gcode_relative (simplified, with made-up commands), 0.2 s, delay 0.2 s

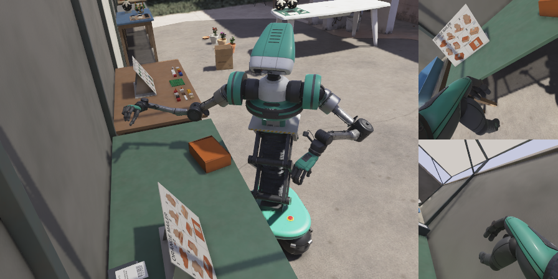R 341 -766 284, 88 4 -47, 47 1 88, 31, tips 15 23 124, 24 70 125, 6 70 125, -10 40 66, -22 40 59. L 442 203 131, -1 4 -100, -69 72 4, 58, tips 15 -10 124, 21 -83 125, 4 -84 125, -12 -84 121, -27 -86 110. Base. Camera 1693 257 1122, -79 -32 -53, -32 94 -8

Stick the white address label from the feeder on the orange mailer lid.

T1 G91 G1 X0.4 Y0.1 Z0.0 A0.0 B0.0 C0.0 S31.4
T2 G91 G1 X0.0 Y0.0 Z0.0 A0.0 B0.0 C0.0 S58.7
M100 (base) 22.7 15.0 4.9
